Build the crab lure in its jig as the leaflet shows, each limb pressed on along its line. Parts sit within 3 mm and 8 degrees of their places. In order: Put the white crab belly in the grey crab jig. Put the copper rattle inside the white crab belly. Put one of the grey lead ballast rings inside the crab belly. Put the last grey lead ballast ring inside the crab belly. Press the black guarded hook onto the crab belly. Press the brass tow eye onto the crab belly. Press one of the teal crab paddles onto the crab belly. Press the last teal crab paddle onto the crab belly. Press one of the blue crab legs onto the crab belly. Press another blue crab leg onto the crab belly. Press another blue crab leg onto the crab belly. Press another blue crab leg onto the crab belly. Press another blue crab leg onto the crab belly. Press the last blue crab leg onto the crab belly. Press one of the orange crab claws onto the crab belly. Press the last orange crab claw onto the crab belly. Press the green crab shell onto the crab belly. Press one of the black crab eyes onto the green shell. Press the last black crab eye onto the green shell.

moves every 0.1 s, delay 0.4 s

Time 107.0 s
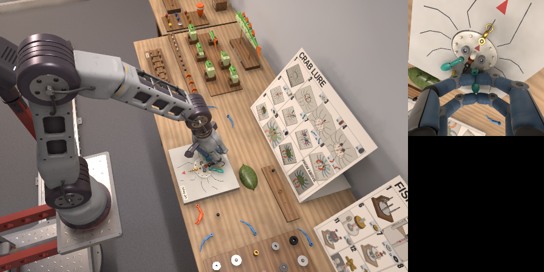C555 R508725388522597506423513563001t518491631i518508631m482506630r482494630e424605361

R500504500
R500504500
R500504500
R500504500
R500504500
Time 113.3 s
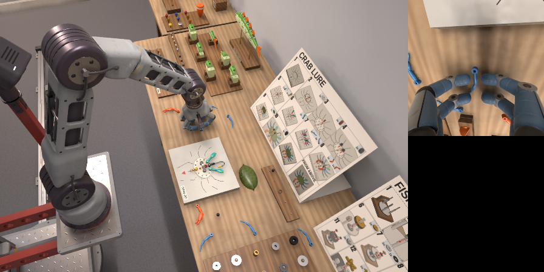C555 R496733427510598516405514471014t518486631i518515630m482516631r482484631e431609376

Rt500504500i500495500m500495500r500505500
Rt500500499i500499499m500499499r500501499
Rt500502497i500496496m500497497r500503497
Ri500494496m500496497r500504497
R500499500t500504498
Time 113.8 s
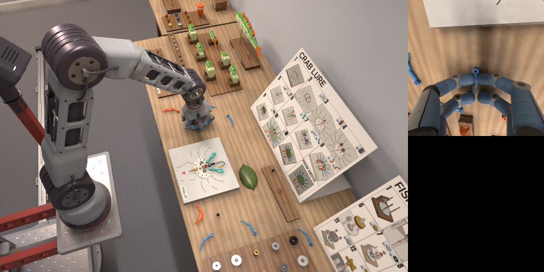C555 R496733427510598516405514471002t518491631i518509631m482508631r482492631e431609376

R500495500m500496498r500504498
R500490500
R500485500
R500483500
R500488500
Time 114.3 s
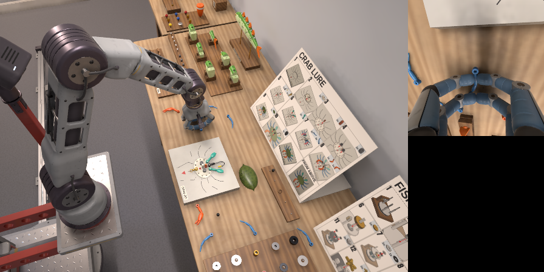C555 R496733427510598516405514471002t518491631i518509631m482506629r482494629e431609375

R500495500
hold
hold
hold
R501498496500502500500
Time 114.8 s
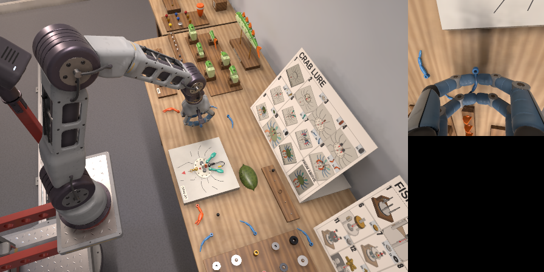C555 R496727427510598516405514471002t518492631i518509631m482506629r482494629e428608373

R501496491500503500500
R503494481500506500500
R504493473500509500500
R506493462500512500500
R507494455500515500500
R507498451500516500500
